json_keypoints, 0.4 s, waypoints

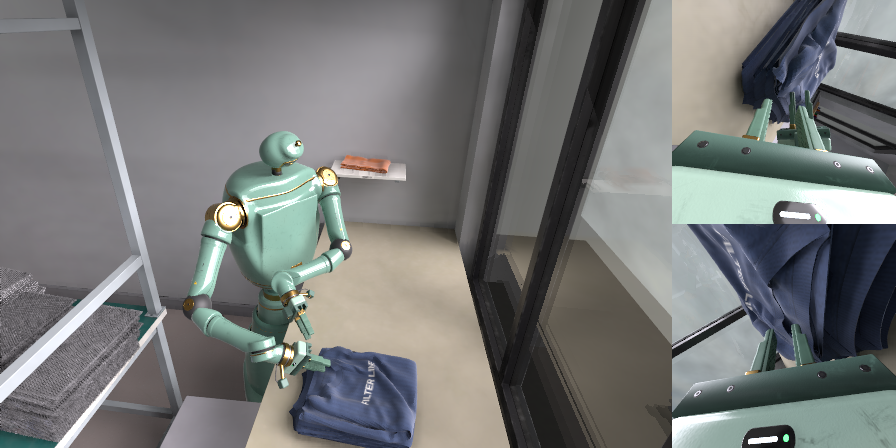R 555 -238 896, 49 71 -50, -44 -29 -85, 23. L 436 -193 920, 85 -17 -50, 49 -10 86, 34. Base. Camera 1209 -857 1877, -62 63 -47, 71 70 1
{"right": {"points": [495.8, -323.2, 955.0, 564.4, -231.4, 913.7, 545.9, -243.7, 877.4]}, "left": {"points": [334.1, -173.1, 980.6, 449.1, -196.3, 943.5, 422.4, -190.7, 896.8]}, "base": [0.0, 0.0, 0.000]}

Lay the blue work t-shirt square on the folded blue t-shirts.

{"right": {"points": [510.6, -301.2, 950.0, 579.5, -209.5, 908.7, 560.9, -221.8, 872.4]}, "left": {"points": [334.0, -173.2, 980.5, 449.0, -196.2, 943.5, 422.4, -190.6, 896.8]}}
